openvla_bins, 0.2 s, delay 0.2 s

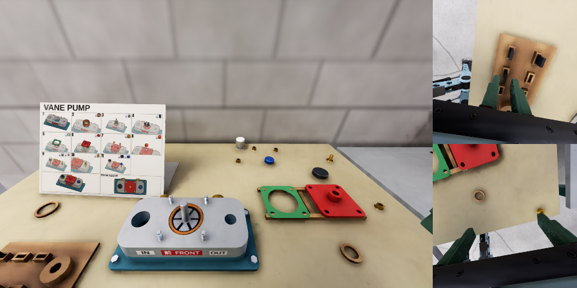R 390 124 230, 1 86 51, 100 2 -5, 110. L -432 235 267, 0 86 51, 0 -51 86, 20. Base. Camera 408, 0 -86 -51

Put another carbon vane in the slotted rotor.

128 128 128 128 128 128 255 128 131 130 128 128 128 46 128 128 128
